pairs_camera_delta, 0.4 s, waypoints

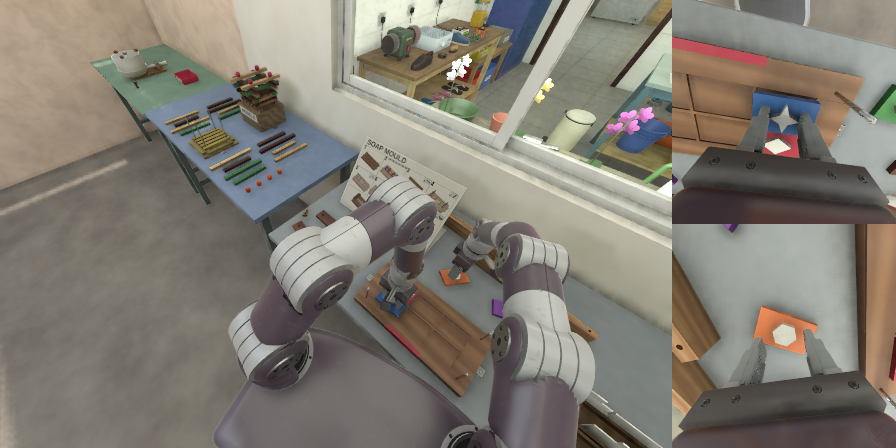R 421 161 887, 0 62 78, -80 47 -38, 54. L 178 237 813, 1 62 78, -71 -55 44, 41. Base. Camera 835, 0 -62 -78

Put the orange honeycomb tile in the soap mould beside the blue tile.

R: position x=+0 y=+13 z=+15 | L: position x=+1 y=+8 z=+10 rotation rx=+0.4 ry=+0.3 rz=+0.4 grip=-10 | base forward=+0 left=+0 turn_left=+0.0
